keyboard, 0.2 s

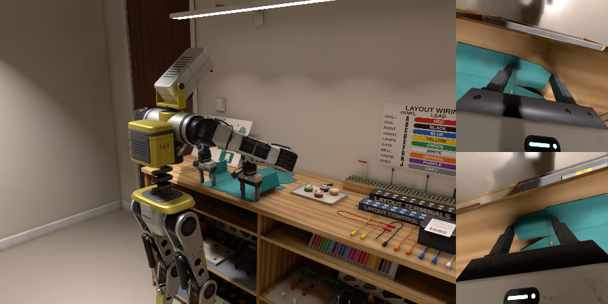R 99 633 1531, 4 100 9, -72 -4 70, 76. L -111 632 1732, 9 100 4, -72 4 69, 77. Base. Camera 647, 0 26 97, 100 1 0

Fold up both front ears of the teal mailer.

R> a1 r2 w2 x1 L> d5 s4 x1
